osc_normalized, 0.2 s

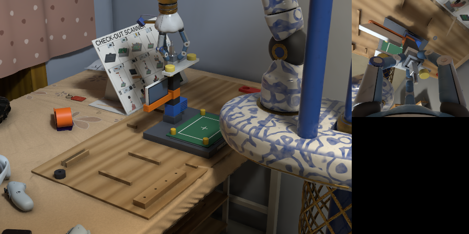R 482 -57 272, 1 -9 -100, -8 -99 9, 35, tips 0 -20 145, 25 11 146, -27 13 146. Base. Camera -429 1369 829, 48 -77 -42, -85 -53 -1

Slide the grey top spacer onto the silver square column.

[0.000, 0.000, 0.000, 0.000, 0.000, 0.000, 0.45, 0.000, -0.020, 0.002, 0.013, 0.004, 0.001, -0.010, 0.003, 0.001, 0.000, 0.000, 0.000]
